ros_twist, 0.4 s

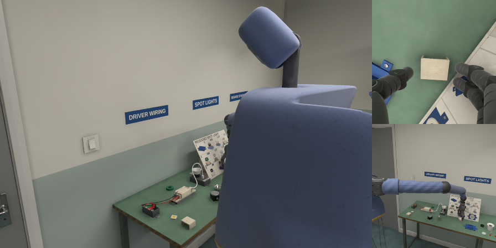R 874 -715 858, 0 0 -100, 77 64 0, 75, tips 0 -50 177, 15 48 178, -15 48 178. Base. Camera -299 621 1584, 77 -60 -22, -62 -79 -2

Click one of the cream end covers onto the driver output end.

twist: {linear: {x: 0.000, y: 0.002, z: -0.079}, angular: {x: 0.00, y: 0.00, z: -0.01}}
gripper: {position: 0.075}
thumb: {thumb_x: 0.000, thumb_y: 0.000, thumb_z: 0.000}
index: {index_x: 0.000, index_y: 0.000, index_z: 0.000}
middle: {middle_x: 0.000, middle_y: 0.000, middle_z: 0.000}
cmd_vel: {linear: {x: 0.000, y: 0.000}, angular: {z: 0.000}}
